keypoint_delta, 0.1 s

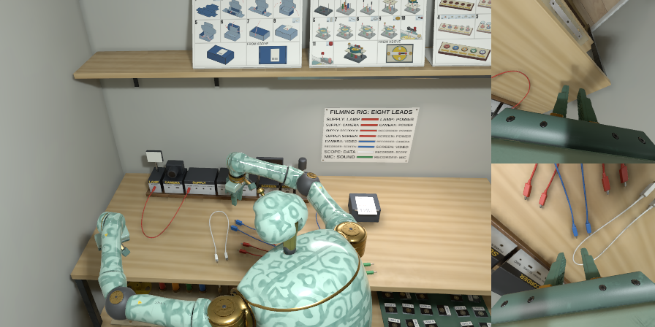R -88 1129 1374, -7 99 9, -52 4 -85, 30. L -546 1123 1109, -27 90 35, -86 -6 -51, 18. Base. Camera 1262, -3 57 82, 100 4 0

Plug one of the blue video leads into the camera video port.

R469541509525502485527501483 L500500500 B500500500
